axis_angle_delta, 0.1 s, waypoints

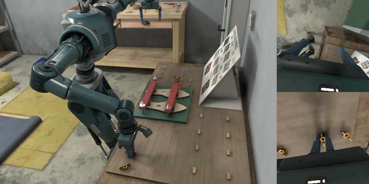R 317 -542 23, 0 0 -100, -9 -100 0, 17. L 306 401 286, 0 1 -100, 99 -12 -1, 110. Base. Camera 507 -1203 730, -17 83 -53, 99 15 -8

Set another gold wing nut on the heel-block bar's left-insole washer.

right position: 0.0 0.0 0.1; rotation: -0.70 0.63 0.33 0.3; gripper: 0.8
left position: 0.1 -0.1 0.0; rotation: -0.84 -0.44 -0.31 0.5
base: 0.0 0.0 0.0
